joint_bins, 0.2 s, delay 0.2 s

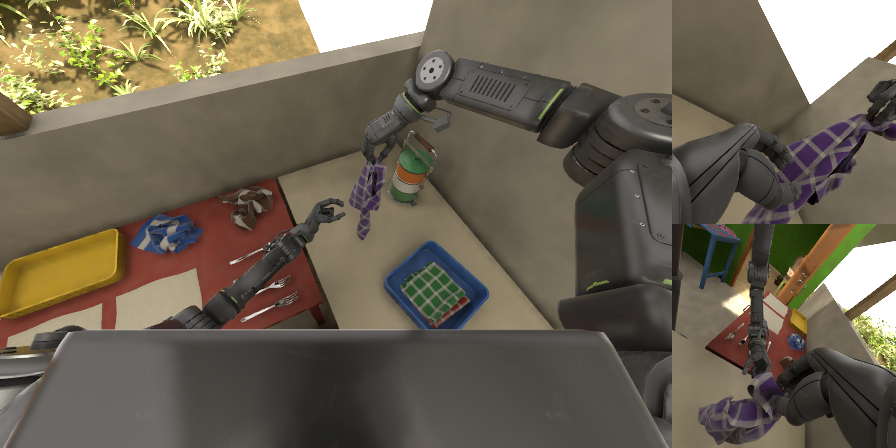R joints 92 35 -99 77 128 -66 -71, 544 -103 1174, 0 0 -100, -21 98 0, 1, tips 15 34 103, 20 47 105, 6 47 104, -9 36 47, -18 35 42. L joints 10 17 -40 77 -12 22 123, 499 -16 1013, 14 -99 7, -99 -14 1, 22, tips 13 -22 104, 20 -57 105, 5 -58 105, -8 -34 55, -18 -33 50. Torso joints 927. Base. Head 0 60. Camera 121 0 1580, 50 0 -87, 0 -100 0

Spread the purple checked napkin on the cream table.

128 128 128 128 128 128 128 0 128 128 128 128 128 128 128 128 128 128 128 128 128 128 128 118 112 138 132 125 120 113 74 128 128 128 128 128 128 128 128 128 128 128 128 128 128 128 128 128 128 128 128 128
